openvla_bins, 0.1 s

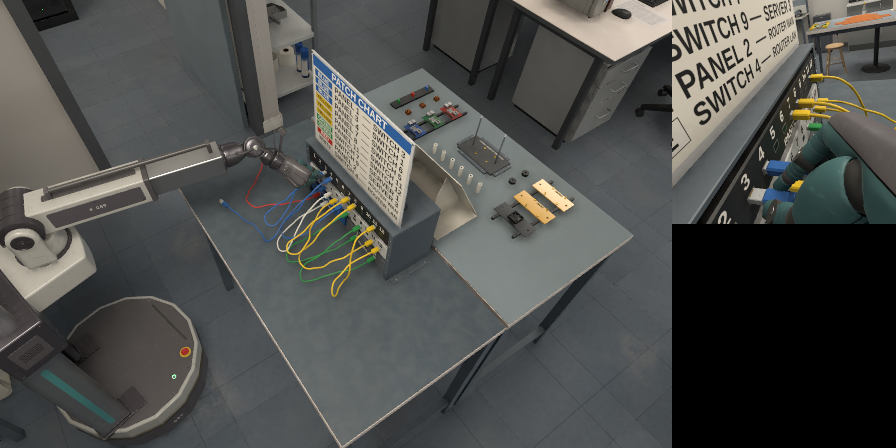R -59 -164 1597, 63 4 78, 55 68 -48, 0, tips 15 37 123, 16 59 122, 7 32 70, -8 29 63, -17 31 56. Base. Camera 1400, 0 -59 -80

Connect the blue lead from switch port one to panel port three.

128 128 128 137 137 122 0 128 128 128 128 128 128 128 128 128 128 128 128 128 128 128 128 128 128
